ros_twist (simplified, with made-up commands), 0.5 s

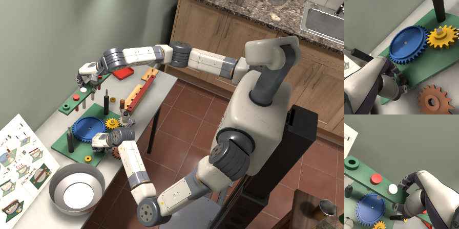R 679 47 307, 3 -1 -100, 100 -6 3, 35, tips 16 21 124, 24 72 125, 8 72 125, -10 43 56, -22 42 51. L 568 117 33, 0 0 -100, -100 6 0, 5, tips 15 -33 124, 15 -62 124, 7 -43 67, -10 -40 59, -21 -40 54. Base. Camera 154 828 1227, 14 -66 -74, -91 -38 17

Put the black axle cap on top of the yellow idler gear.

right_twist: {linear: {x: 0.000, y: 0.000, z: 0.000}, angular: {x: 0.00, y: 0.00, z: 0.00}}
right_gripper: {position: 0.020}
right_thumb: {thumb_x: 0.000, thumb_y: 0.000, thumb_z: 0.000}
right_index: {index_x: 0.000, index_y: 0.000, index_z: 0.000}
right_middle: {middle_x: 0.000, middle_y: 0.000, middle_z: 0.000}
right_ring: {ring_x: 0.000, ring_y: 0.000, ring_z: 0.000}
right_little: {little_x: 0.000, little_y: 0.000, little_z: 0.000}
left_twist: {linear: {x: 0.022, y: -0.092, z: 0.108}, angular: {x: 0.00, y: 0.00, z: -0.26}}
left_gripper: {position: 0.000}
left_thumb: {thumb_x: -0.001, thumb_y: 0.001, thumb_z: 0.002}
left_index: {index_x: -0.001, index_y: -0.002, index_z: 0.002}
left_middle: {middle_x: 0.000, middle_y: -0.002, middle_z: -0.008}
left_ring: {ring_x: 0.000, ring_y: -0.002, ring_z: -0.003}
left_little: {little_x: -0.002, little_y: -0.002, little_z: -0.006}
cmd_vel: {linear: {x: 0.000, y: 0.000}, angular: {z: 0.000}}
